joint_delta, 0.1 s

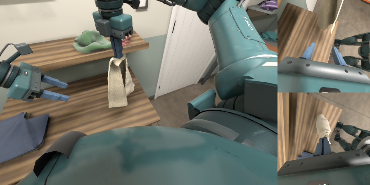R joints 108 40 -85 103 -73 103 132, 425 -157 1189, 0 0 -100, -92 -40 0, 3. L joints 78 44 -69 107 104 -74 -33, 437 68 1106, -3 -57 -82, -100 5 0, 58. Torso joints 474. Base. Head -32 52. Camera 94 -41 1395, 53 -32 -78, -52 -85 0

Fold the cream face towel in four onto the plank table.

R500500500500500500502499 B495480500 E500500
